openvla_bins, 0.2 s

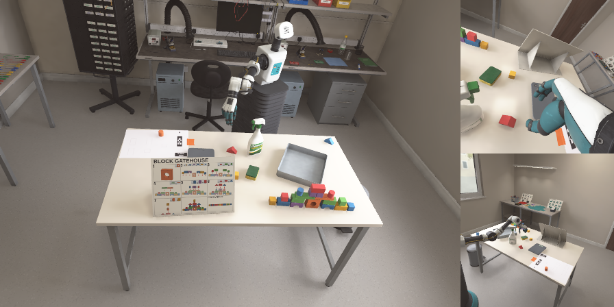R 10 -201 1838, 3 80 60, -38 57 -73, 51, tips 15 13 124, 24 80 125, 6 80 125, -10 40 66, -21 39 59. Base. Camera 1256, 10 -77 -63

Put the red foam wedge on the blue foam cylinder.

129 153 148 126 127 121 136 128 128 128 128 128 128 128 128 128 128 128 128 128 128 128 128 128 128
